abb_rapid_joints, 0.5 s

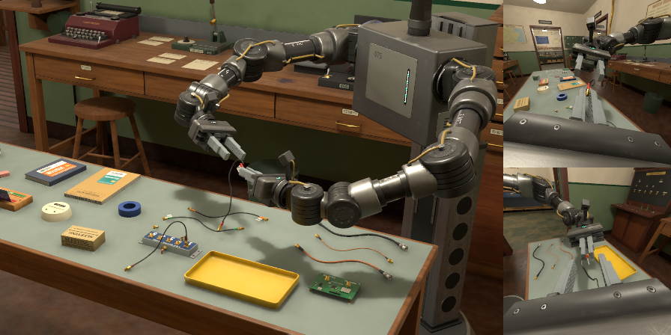R joints 90 5 -115 46 15 58 80, 669 98 208, -16 95 -28, 94 24 26, 41. L joints 77 44 -102 77 19 43 69, 660 158 181, 23 -97 1, -94 -23 -26, 7. Torso joints 661. Camera 1331 1505 849, -42 -82 -40, -89 45 2
T_ROB_R: MoveAbsJ [90.0,5.1,-115.0,45.8,14.6,57.5,80.4], vmax, fine, tool0;
T_ROB_R: g_MoveTo 41.3;
T_ROB_L: MoveAbsJ [77.0,44.0,-101.8,77.3,19.0,43.0,69.2], vmax, fine, tool0;
T_ROB_L: g_MoveTo 7.3;
Set_torso [661.2];

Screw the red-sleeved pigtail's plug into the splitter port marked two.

T_ROB_L: g_MoveTo 0.3;
